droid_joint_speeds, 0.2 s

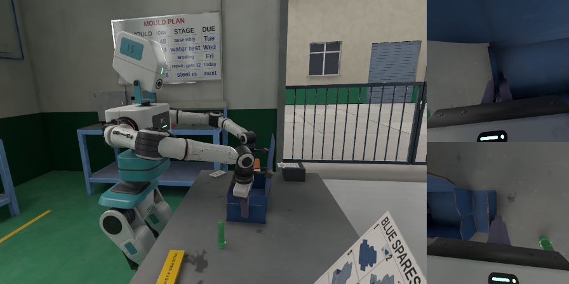R joints 94 43 -109 73 -68 69 -146, 554 -244 53, 0 27 -96, -16 -95 -26, 0. L joints 85 17 -100 68 -91 78 -129, 555 101 15, 2 1 -100, 0 -100 -1, 9. Torso joints 318. Base. Camera 610 -1092 544, -19 95 -23, 98 19 -4

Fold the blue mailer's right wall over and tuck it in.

[-0.04, -0.05, -0.02, 0.05, -0.10, -0.08, 0.07, 0.97, 0.00, 0.00, 0.00, 0.00, 0.00, 0.00, 0.00, 1.00, 0.001, 0.000, 0.000, 0.00]
